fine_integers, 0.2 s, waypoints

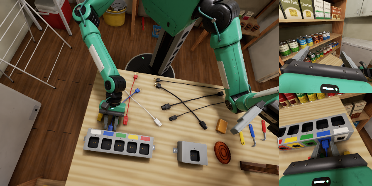R 673 263 38, 59 51 -63, 65 -76 -1, 33. L 493 553 452, 99 -10 -7, -11 -97 -22, 110. Camera 674 365 688, -32 -20 -93, -74 66 11
67275,26336,3819,-24332,-8941,-11508,3310,49284,55319,45186,-22140,3511,-20826,11000

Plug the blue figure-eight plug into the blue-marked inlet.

67229,26289,3915,-24334,-8940,-11508,3593,49243,55273,45217,-22119,3515,-20827,11000
